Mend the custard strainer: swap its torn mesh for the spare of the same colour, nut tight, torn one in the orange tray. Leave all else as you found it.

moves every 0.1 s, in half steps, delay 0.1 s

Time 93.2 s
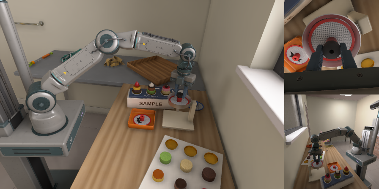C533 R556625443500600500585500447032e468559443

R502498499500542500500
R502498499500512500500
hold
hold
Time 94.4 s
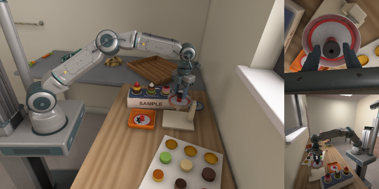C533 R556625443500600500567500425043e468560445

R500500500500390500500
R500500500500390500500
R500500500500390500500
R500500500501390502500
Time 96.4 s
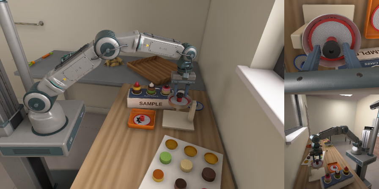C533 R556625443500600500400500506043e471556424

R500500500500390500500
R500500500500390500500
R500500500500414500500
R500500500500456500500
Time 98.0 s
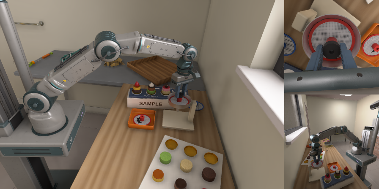C533 R556625443500600500409500458032e471556422

R500504500500610500500
R500504500500610500500
R500504500500612500500
R500504500500612500500
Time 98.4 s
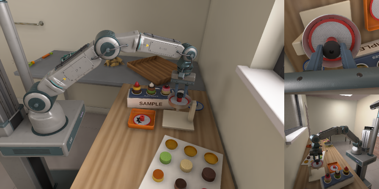C533 R556625443500600500407500537032e470556426

R500506500500610500500
R500506500500610500500
R500506500500610500500
R499506498500610500500
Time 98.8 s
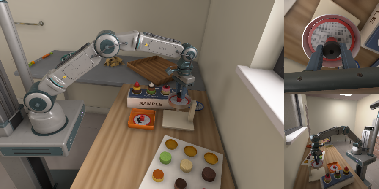C533 R556625443500600500463500593032e470556430

R499506498498610501500e495504528
R499506498498610501500
R500506500498612501500
R500506500498612501500
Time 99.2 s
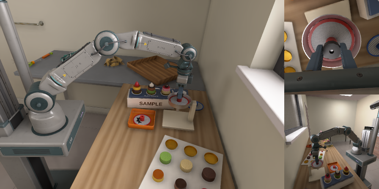C533 R556625443500600500541500591032e469557435

R500506500500610500500
R499506498500610500500
R499506498500586500500
R500506500498544501500
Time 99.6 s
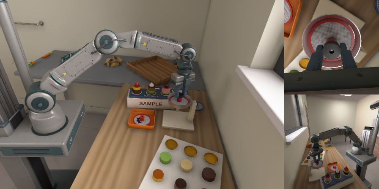C533 R556625443500600500594500534032e469558439

hold
R500506500500506500500
hold
hold
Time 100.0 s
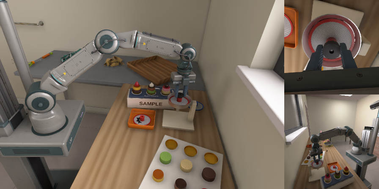C533 R556625443500600500599500516032e468558440

R500506500500502500523
hold
hold
hold
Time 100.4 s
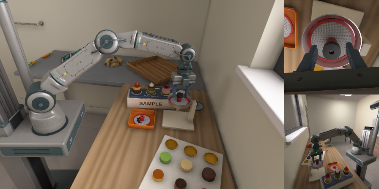C533 R556626443500600500599500516054e468558440

R499488498
R499472498
R497448499
R493426499
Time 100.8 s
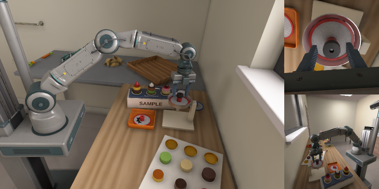C533 R556624443500600500599500515055e468557440

R483412496
R472410495
R467424495
R474446496
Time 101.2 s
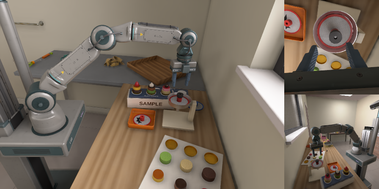C533 R552607443500600500599500515055e464552438

R483470496
R493486499
hold
hold
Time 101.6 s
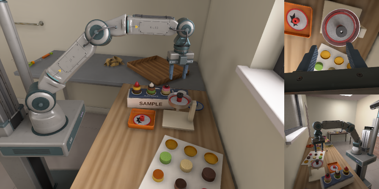C533 R548598442500600500599500515055e461548437

hold
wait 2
R500502500
hold
R500502500
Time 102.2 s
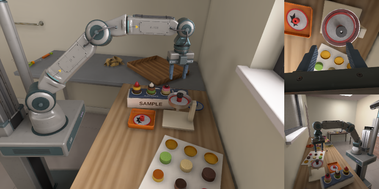C533 R548599442500600500599500515055e461548437

hold
hold
hold
hold
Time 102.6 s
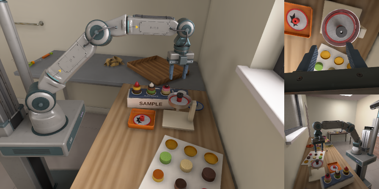C533 R548599442500600500599500515055e461548437

hold
hold
hold
hold
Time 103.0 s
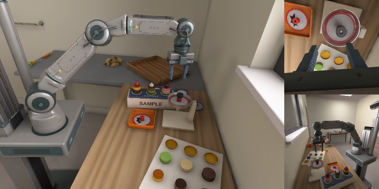C533 R548599442500600500599500515055e461548437

done
